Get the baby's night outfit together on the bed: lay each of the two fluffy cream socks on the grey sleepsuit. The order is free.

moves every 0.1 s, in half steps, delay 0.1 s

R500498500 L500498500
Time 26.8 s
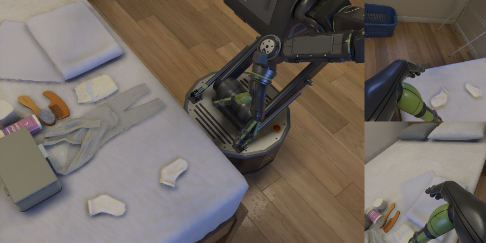C555 R451674496464565433420515558096t515488623i521606624m504606625r487607622l472604602e477664584 L540695387424563481452466581096t515512623i521394624m504394625r487393622l472396602e623621392

Lm500502500
Li498500500m500519499r500511501l500502501
Li496500500m500544485r500542494l502524507
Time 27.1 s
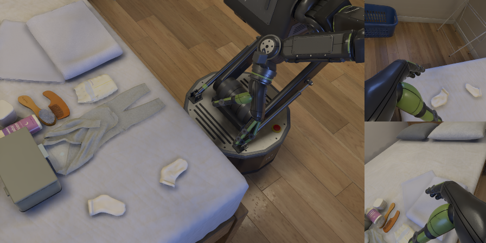C555 R450674496464565433420515558096t515488623i521606624m504606625r487607622l472604602e477664584 L540695387424563481452466581096t515512623i521394624m504396625r487393622l472396602e623621392

Li495500500m502555462r502563467l506554496
Lm502540457r503550448l507561468
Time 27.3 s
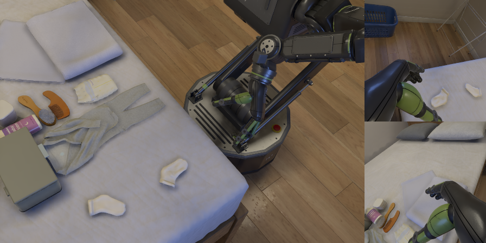C555 R450674496464565433420515558096t515488623i521606624m504606625r487607622l472604602e477664584 L540695387424563481452466581086t515512623i518395624m504428617r487424620l473411608e623621392

Li498500500m502517469l505538455
Ll501511465
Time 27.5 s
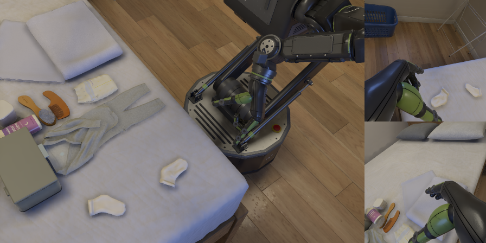C555 R450674496464565433420515558096t515488623i521606624m504606625r487607622l472604602e477664584 L540695387424563481452466581072t515512623i516396624m506455585r490460580l478459586e623621392

Lm500501494l500500486
Lm500500496r500500495l501500495
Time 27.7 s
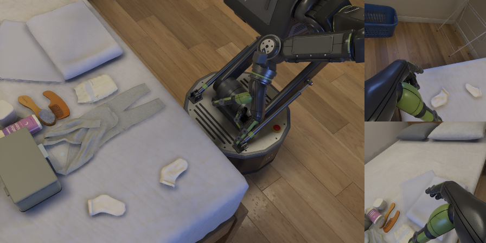C555 R450674496464565433420515558096t515488623i521606624m504606625r487607622l472604602e477664584 L540695387424563481452466581072t515512623i515395624m506456578r490460571l478462564e623621392

L502498500l501499497
L505498495r500500498l501500498
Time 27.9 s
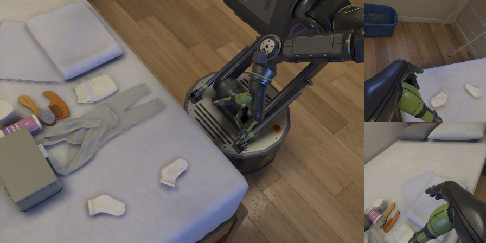C555 R450674496464565433420515558096t515488623i521606624m504606625r487607622l472604602e477664584 L540695387424563481452466581072t515512623i515395624m506456575r490460568l479462562e623621392

L511494485498498500500r500500499l500499499
L516490475496496501500
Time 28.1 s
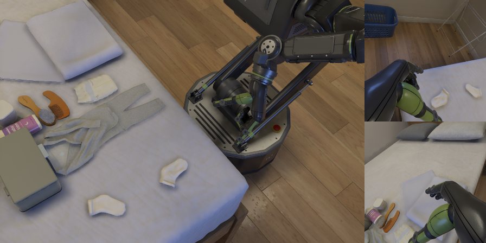C555 R450674496464565433420515558096t515488623i521606624m504606625r487607622l472604602e477664584 L541695386424563481452466581072t515512623i515395624m506456575r490460567l479462560e624621392

L522488466494494500500e528504505
L527484458494492500500e535504508
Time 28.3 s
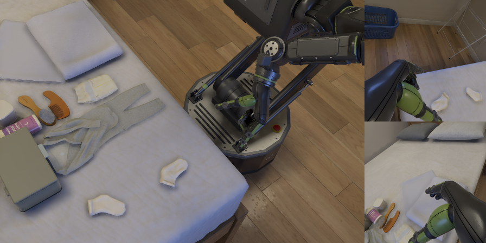C555 R450674496464565433420515558096t515488623i521606624m504606625r487607622l472604602e477664584 L543693383425562479450467580072t515512623i515395624m506456575r490460566l479461560e627622392

L534484454494490500500e545512505
L541486450492490500500e551518506
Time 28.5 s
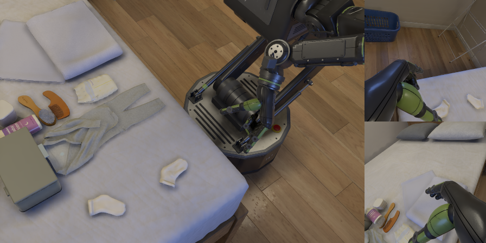C555 R450674496464565433420515558096t515488623i521606624m504606625r487607622l472604602e477664584 L546692378425562475448469580072t515512623i515394624m506456575r490460566l479461560e631622393

L545490449494492500500e556524509
L547494449496492499500e558532508
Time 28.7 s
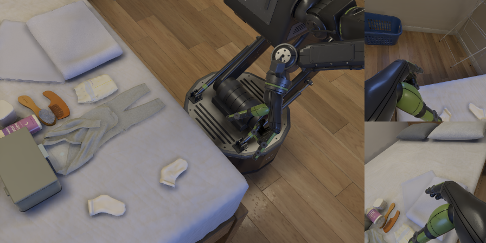C555 R450674496464565433420515558096t515488623i521606624m504606625r487607622l472604602e477664584 L551690372426561471445472579072t515512623i515394624m506456575r490460566l479461560e637625394

L547500451496492499500e555542507
L545508456498492499500e553550505
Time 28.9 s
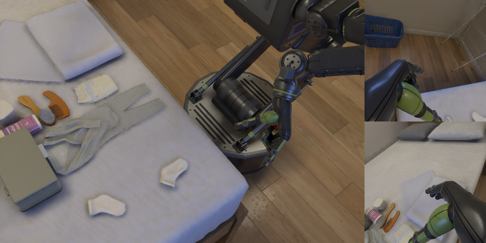C555 R451674496464565433420515558096t515488623i521606624m504606625r487607622l472604602e477664584 L556690366427561468443473577072t515512623i515394624m506456575r490460566l479461560e644628394

L540516463499494496500e548558502
L533524469501498496500e539566500
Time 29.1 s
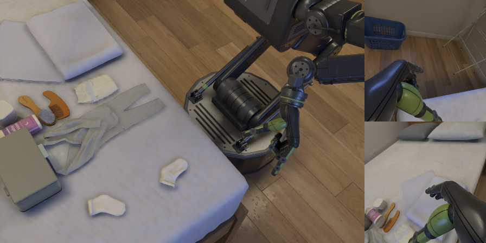C555 R451674496464565433420515558096t515488623i521606624m504606625r487607622l472604602e477664584 L560691362429561466441473576072t515512623i515394624m506456575r490460566l479461560e650634395

L521532476501502496500e530570497
R500500500 L508538483503506495500e523576494
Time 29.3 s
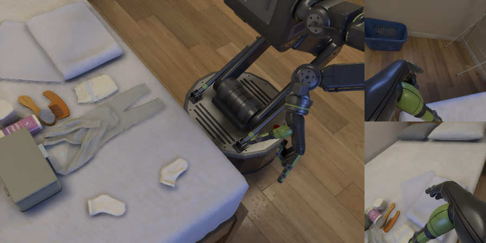C555 R451674496464565433420515558096t515488623i521606624m504606625r487607622l472604602e477664584 L564696358430563467441474576072t515512623i515394624m506456575r490460566l479461560e656645395

L494542493503510495500e510580491
L478544502503516495500e501580487
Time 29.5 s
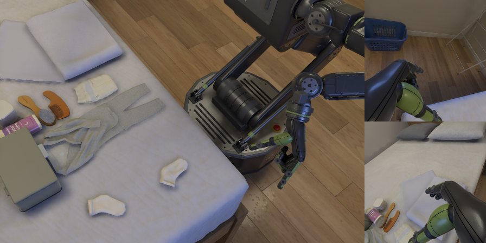C555 R451674496464565433420515558096t515488623i521606624m504606625r487607622l472604602e477664584 L564699357430564469442474578072t515512623i515394624m506456575r490460566l479461560e657649395

L465542509502520493500
L451538517500522492500
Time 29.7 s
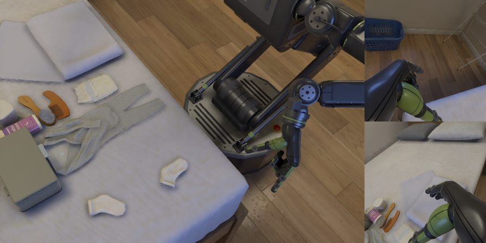C555 R451674496464565433420515558096t515488623i521606624m504606625r487607622l472604602e477664584 L560705358429566476449475582072t515512623i515394624m506456575r490460566l479461560e656661393

L444536522500524492500e462564479
L435528527496528493500e460546479
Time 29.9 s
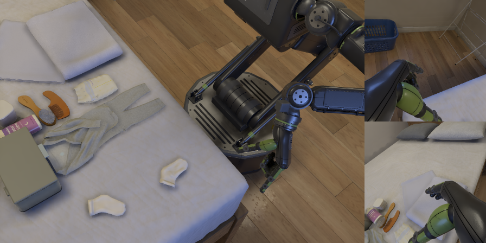C555 R451674496464565433420515558096t515488623i521606624m504606625r487607622l472604602e477664584 L556709360429568481454476585072t515512623i515394624m506456575r490460566l479461560e654666391

L427518531494532491500e449538478
L430516532491530490500e445534479
